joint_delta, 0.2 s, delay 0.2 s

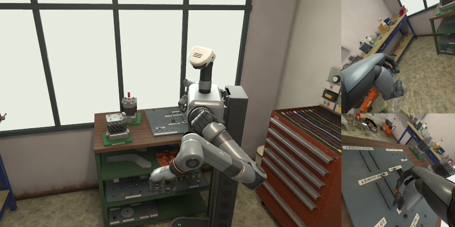R joints -42 54 49 78 102 -92 -94, 146 -679 65, -2 -2 -100, 69 72 -2, 3, tips 17 32 107, 25 59 109, 6 44 65, -13 41 59. L joints -48 37 77 138 98 -92 -20, 220 510 285, 0 0 -100, -98 19 0, 10, tips 18 -28 107, 26 -65 109, 6 -44 75, -13 -40 67. Torso joints 727. Camera 156 1247 957, 5 -90 -43, -100 -6 2

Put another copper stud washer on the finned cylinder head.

R486489492719503565700497t501504499i500497499m500500501r500500500 L500501501500501499501501t500500500i500500500m500500500r500500500
